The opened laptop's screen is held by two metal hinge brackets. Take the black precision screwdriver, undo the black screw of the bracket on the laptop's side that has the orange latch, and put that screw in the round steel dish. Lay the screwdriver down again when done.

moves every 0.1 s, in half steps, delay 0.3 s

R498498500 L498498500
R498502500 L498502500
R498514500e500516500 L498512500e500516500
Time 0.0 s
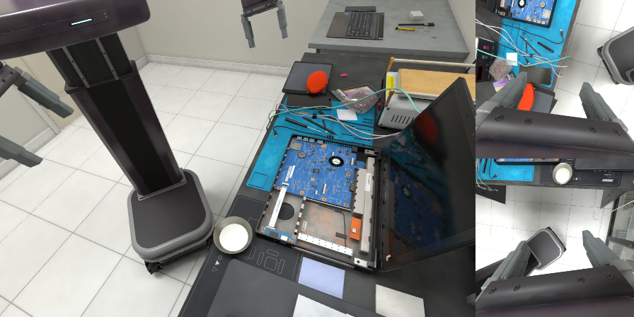C547 R414556326539592508491513401094e371444349 L512576444518591464408528526094e480457454

R498528500e500530502 L498526500e500530500
R498540500e500540500 L498540500e500542500
R498548500e502548498 L498548500e502550502
R498552500e502550498 L498552500e504552502
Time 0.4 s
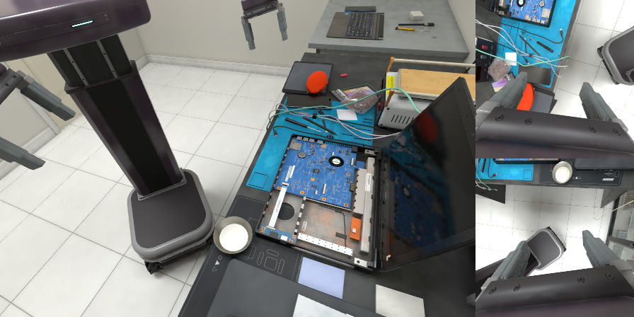C547 R414560326539592508491513401094e371447349 L512580444517591464408528526094e481461454

R498548500e502548498 L498548500e502548502
R496542500e500542500 L498540500e500542500
R496538500e500540500 L496536500e498540500
R498540500e500542500 L496538500e500540500
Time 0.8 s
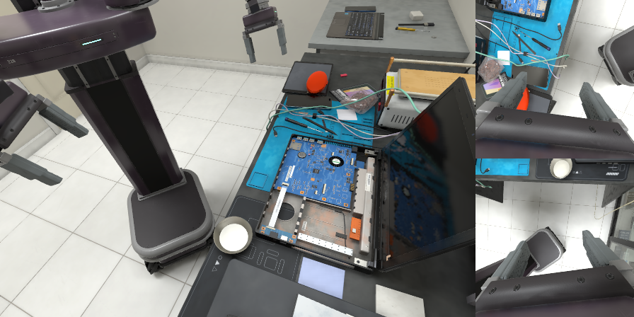C547 R414571326539592508491513401094e371458348 L512591444517591464408528526094e481472454

R498542500e500544500 L498542500e502544500
R498542500e500542500 L500542500e500544500
R498542500e500542500 L498540498e500544500
R498538500e500540502 L498534500e498538498
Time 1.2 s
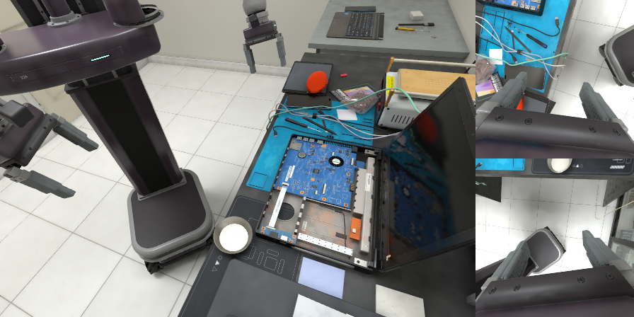C547 R414580326539592508491513401094e371467348 L512600444518591464408528526094e481481454

R498528500e496532506 L498528500e496532498
R498514500e496518506 L498514500e498518498
hold
hold
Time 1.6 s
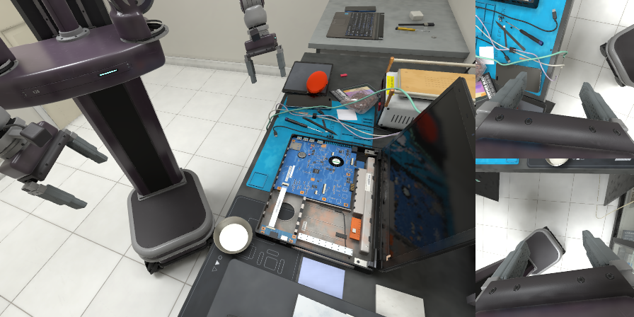C547 R414588326539592508491513401094e371476348 L512608444517592464408528526094e480489454

hold
hold
L500498498500498500491
L505496488494486502500
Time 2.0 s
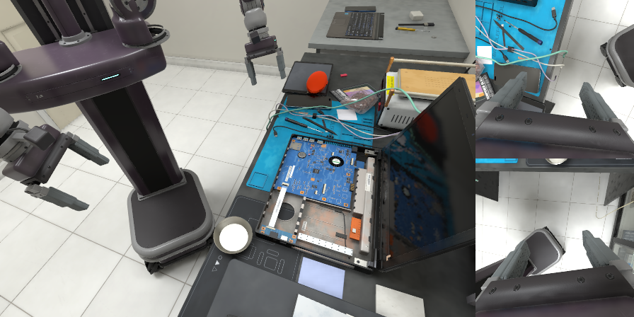C547 R414589326539592508491513401094e371476349 L512609444518591464408528526094e480490454

L510496477488474503491
L514496471486468503500
L514494471486466505492
L514494471486466505500
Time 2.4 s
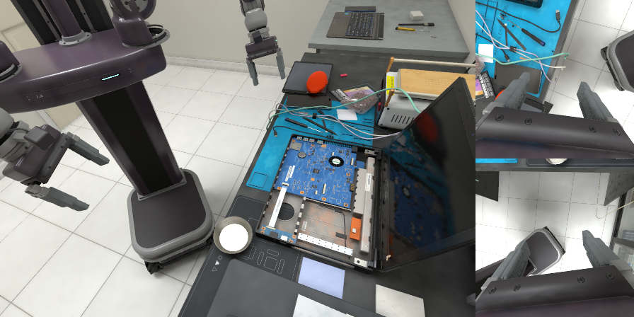C547 R414589326539592508491513401094e371476349 L513608441520590462405527515076e481490453

L516494473486468503491
L516494473486466503500
L514494473486466505491
L514494473486468505500
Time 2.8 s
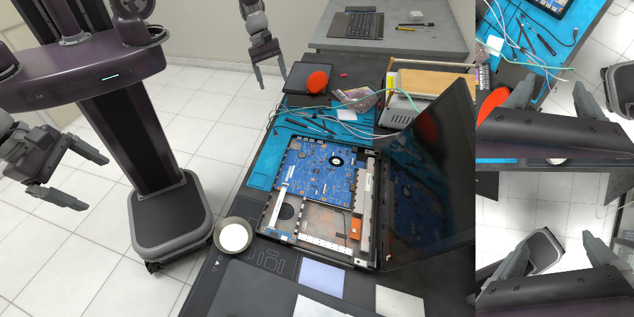C547 R414589326539592508491513401094e371476349 L517608435527587459404524488059e481491450

L514494473486468503491
L514494473486468503500
L514496473486468505491
L516498473486466505500
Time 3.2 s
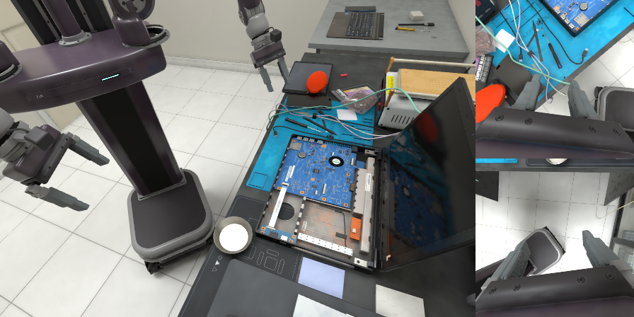C547 R414589326539592508491513401094e371476349 L520607429533584458408519465041e482491447

L516498473486466503494
L516500473486468503500
L516504473488468503500
L520514473488470503500
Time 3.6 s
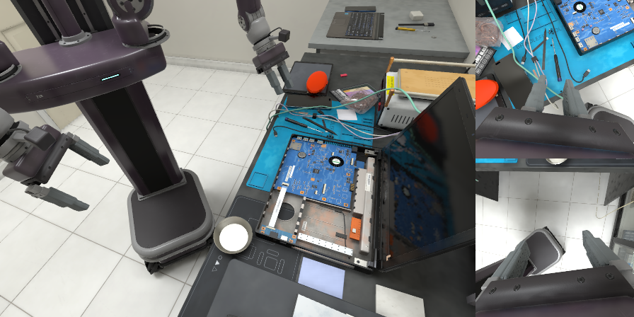C547 R414589326539592508491513401094e371476349 L524607422542581459422510439026e482492441

L522524472488474503500
L519532479492484503500
L511534487498494500500
L507530491
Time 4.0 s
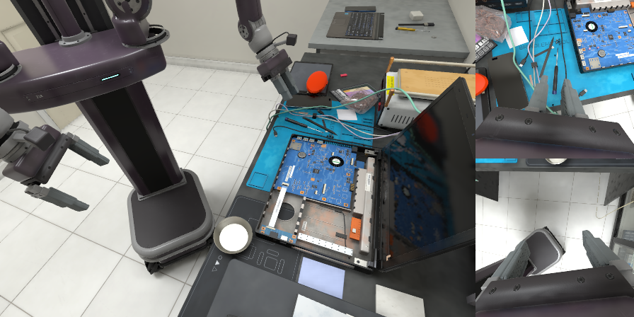C547 R414589326539592508491513401094e371476349 L529610416548579462437501422026e485497435

L504522496
L500510498
L498502500500500500500
hold
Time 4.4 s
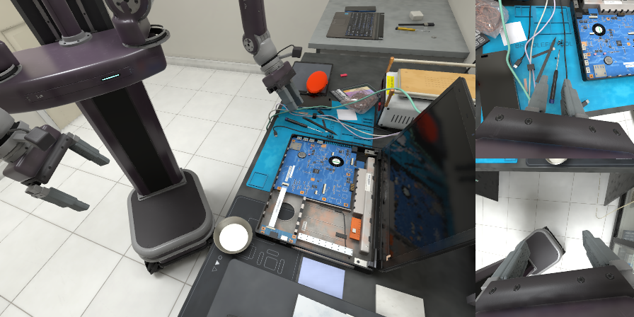C547 R414589326539592508491513401094e371476349 L532617414549579463439500420026e488503434

hold
hold
hold
L498496500
L496494502
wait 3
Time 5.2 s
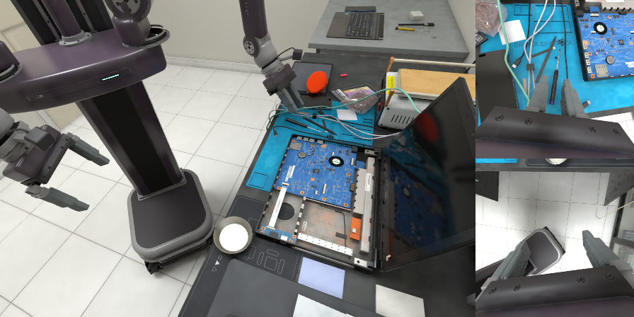C547 R414589326539592508491513401094e371476349 L532617414549579463439500420026e488503434

L498516498500500500497
L498534496500500500496
L496540496
L496534498
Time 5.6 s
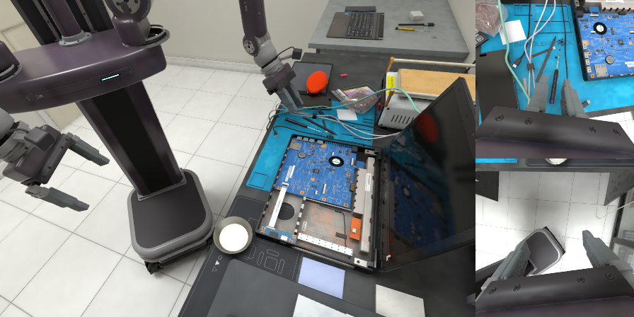C547 R414589326539592508491513401094e371476349 L532619414549579463439500420023e488505434

L496526498500502498500
L498522500
L496518500
L498512500
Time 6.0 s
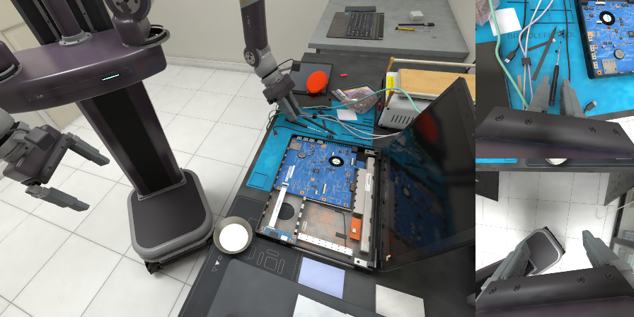C547 R414589326539592508491513401094e371476349 L531627413549579462439500421022e491512433

L498506500
hold
hold
L498500502500500502478
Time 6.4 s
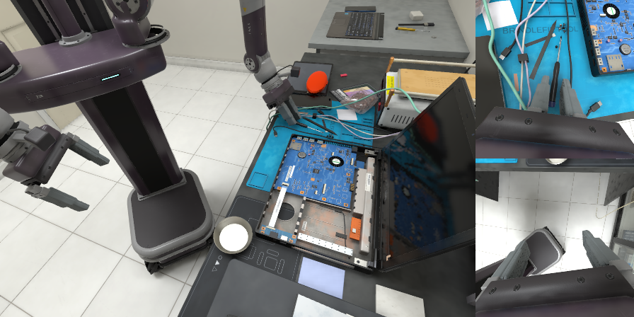C547 R414589326539592508491513401094e371476349 L531630413549579462439500421022e491515433

hold
hold
hold
hold
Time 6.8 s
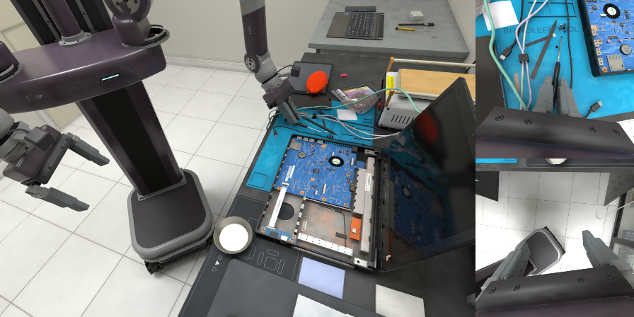C547 R414589326539592508491513401094e371476349 L531630413548579462438500421010e491515434

hold
R519498511510510497500 L498474500
R543498519520522497500 L496444498
R554498522526526496500 L494418494502502502500
R554498522526526496500 L489404485502504504500
R554498520526528496500 L477410463505510512500
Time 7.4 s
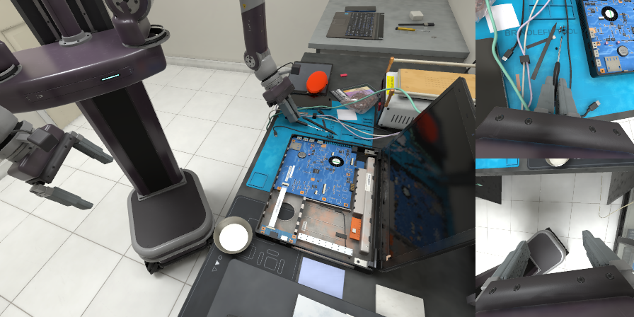C547 R419589328541591512483520403094e373477348 L531624413549579462439500421010e490510433

R556498522526528494500 L468426444509518519500
R556498522526528494500 L461444432512522525500
R556496520524526494500 L459458429510524527500
R556496522526526494500 L457466427510524527500
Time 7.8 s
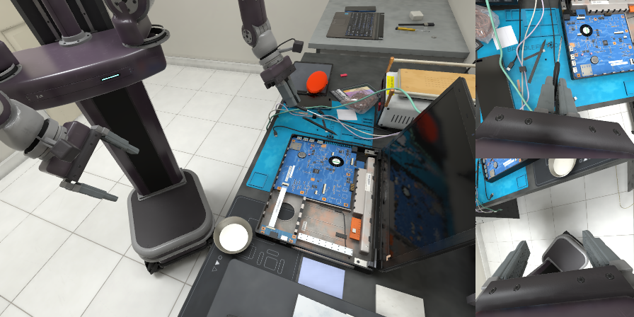C547 R429589332545587519467536413094e378480347 L528608407542583463435499424010e485495429

R556496522526528494497 L455468427512524527500
R556496522526528494500 L455468429512524527500
R554496520526528494493 L455468429512524525500
R554496520526526496500 L455468433512522525500
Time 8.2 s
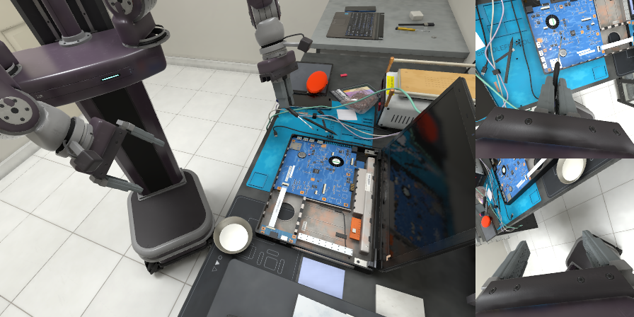C547 R444589337554580526451555432091e385485348 L519598390516593467423491437010e484479414

R556496520526528496492 L456468437512522525500
R556496520524528494500 L462468442512520523500
R556496520524528494493 L467472450511518521500
R556496520526528494500 L471476458509514517500
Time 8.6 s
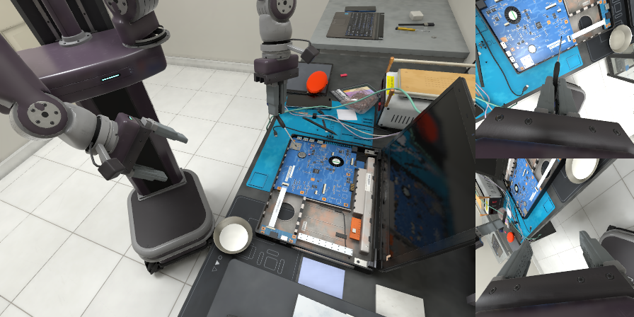C547 R456589341561573529441567455076e391489349 L510592375494597475416481450010e481475403

R554496520526526494493 L475480464507512516500
R553496518526528494500 L480482471505510512500
R555496518526528494492 L485486481503508508500
R556496520526528496500 L491492491
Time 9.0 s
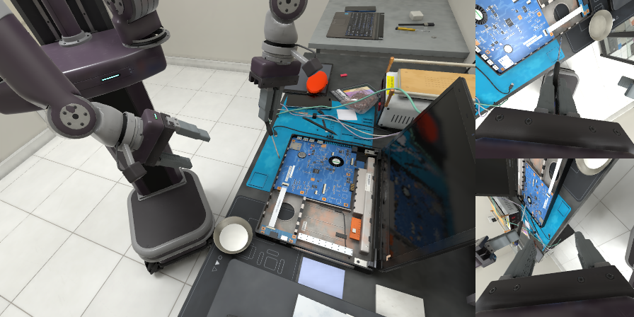C547 R469588345569566529437575481062e396494351 L504587365478596484414473458010e479476396

R555496518524528496493 L496496498500500502500
R555496518524528494500
R551496519524526494492
R549496517524526494500
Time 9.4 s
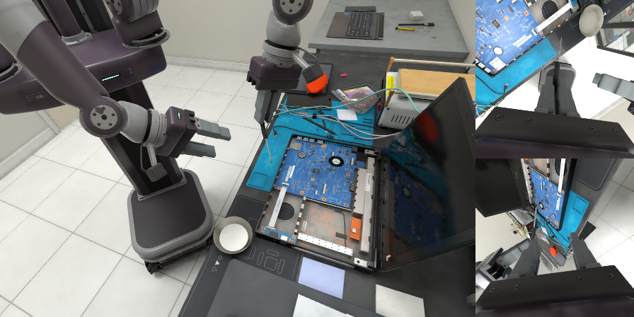C547 R481588349577558526438578509047e401499355 L503585362474596486413470460010e478477394

R545496513522524496493
R535498512518520497500
R525496508512514497500
R512496505506508498500
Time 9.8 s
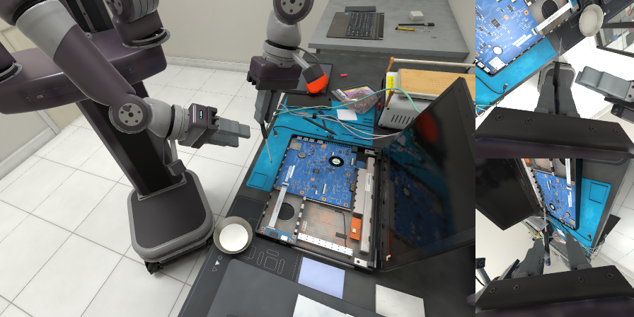C547 R493588352583552521444576534032e406504359 L503585362474595486413470460010e478477394

hold
hold
hold
hold
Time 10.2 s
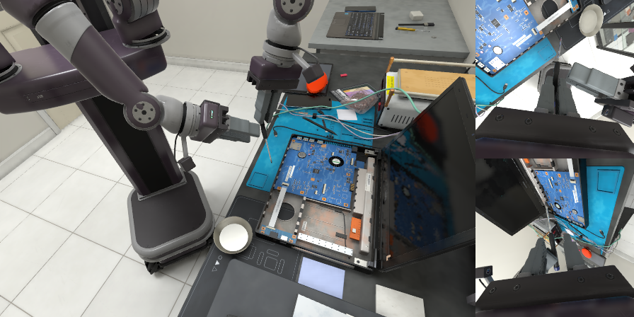C547 R496588353585550518448574542032e407506361 L503585362474595486413470460010e478477394

hold
R496496502
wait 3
R516502499502500500500
R532506500504498500500
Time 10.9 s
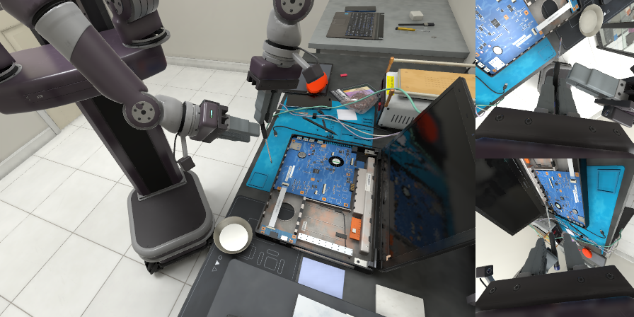C547 R496588354585549518448574542032e407505361 L503585362474595486413470460010e478477394

R532510504 L498498500
R526512506
R521510507
R512508505
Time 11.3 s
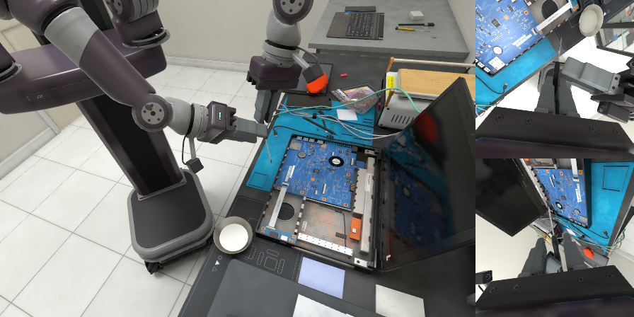C547 R502589353585549520447573543032e410510361 L503585362474595486413470460010e478477394

R504502504
R500500502
hold
R496498500500500500468
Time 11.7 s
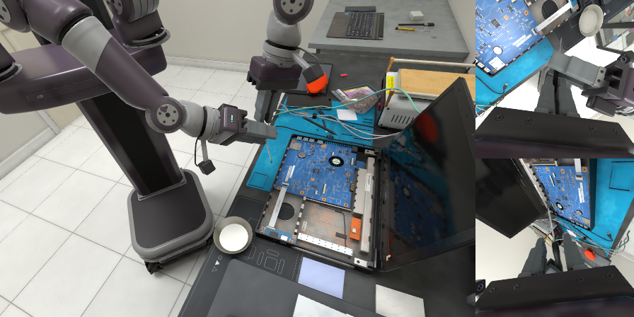C547 R506591354585549520447573543032e411513361 L503585362474595486413470460010e478477394

hold
hold
hold
hold
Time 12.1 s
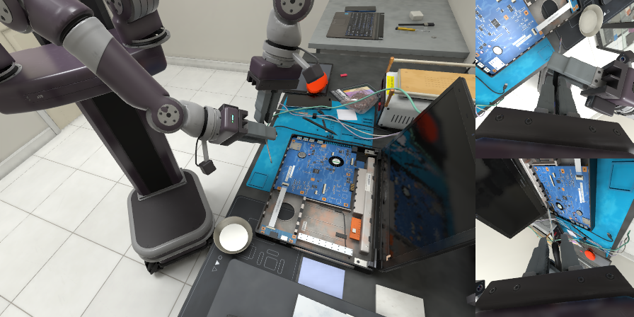C547 R506591354585549520447573543009e411514361 L503585362474595486413470460010e478477394

hold
L496498502500500500518
hold
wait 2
R498498502 L498498500494498496500
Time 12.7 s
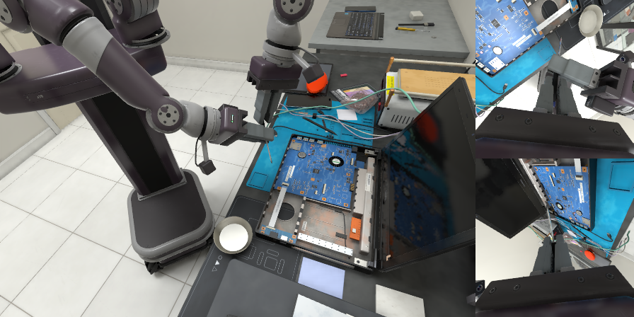C547 R506591354585549520447573543009e411514361 L502585362474595486413470460028e478477394

L498500498481494491500
L496500500471492488500
L496500502469490486500
L498500502471490486500
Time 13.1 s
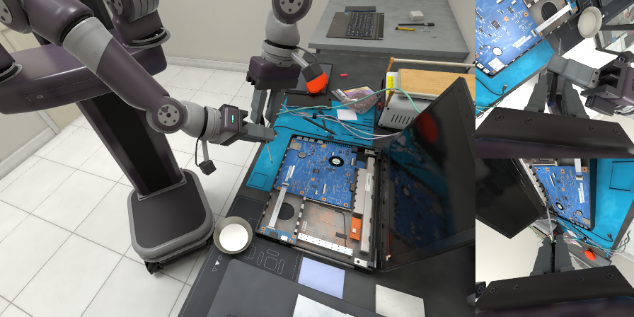C547 R506591354585549520447573543009e411514361 L503586362477595479413470460028e478476396

L498500502471490486500
L496500500471490486500
L498500500471490486500
L498500500469490486500
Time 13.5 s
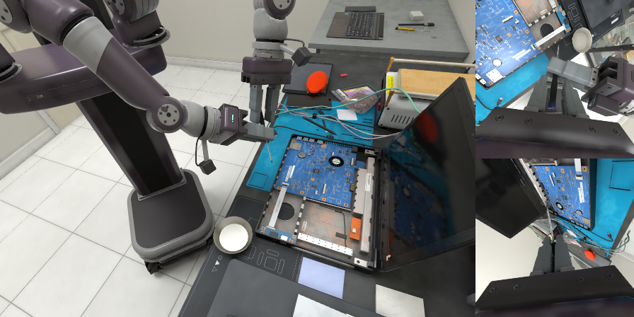C547 R506591354585549520447573543009e411514361 L502586362488590457413470460028e478473402

L500500500469488484500
L500500500471488484500
L500500500471490484500
L500500500473492486500
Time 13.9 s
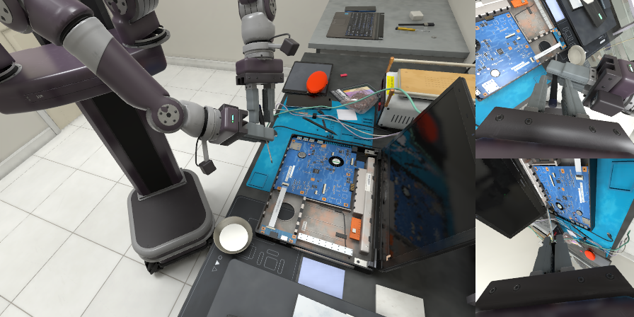C547 R506591354585549520447573543009e411514361 L502587362501578438413470460028e480475406

L500498500477492490500
Re502502500 L502496500481492491500e511528511
L498498500483494493500
L494500500490498495500
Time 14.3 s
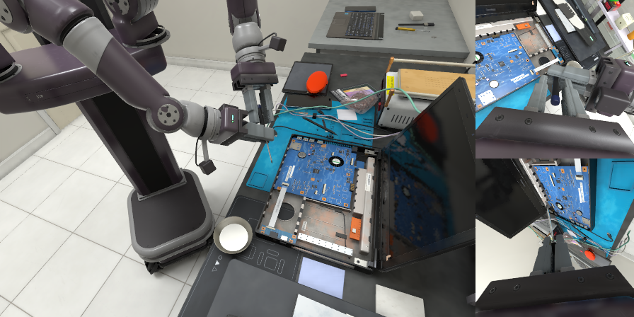C547 R506591354585549520447573543009e411514361 L502587362513564424413470460028e485481409

hold
hold
hold
L498496498
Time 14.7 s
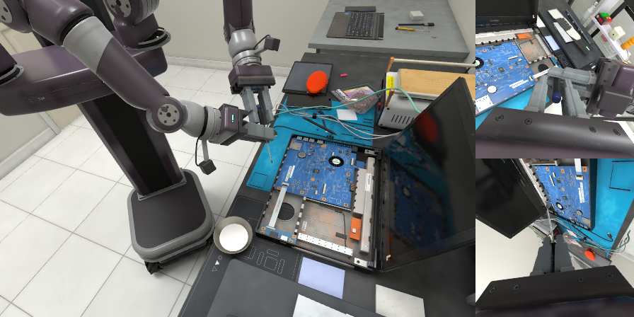C547 R506591354585549520447573543009e412514361 L502587362517558420413471460028e486485410

L496494498500500500472
hold
hold
L498498500
hold
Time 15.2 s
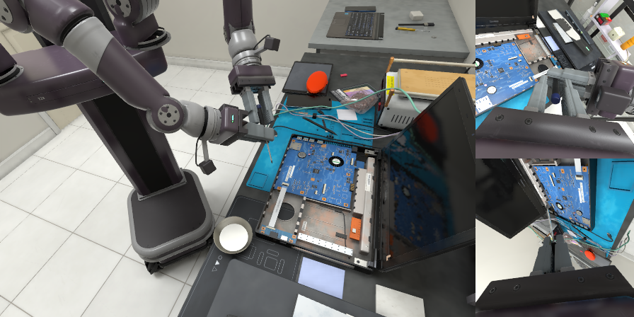C547 R506591354585549520447573543009e411514361 L502587361517558420413471460012e485484410

hold
R496498500500500500523
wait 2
R498498502
R488492499
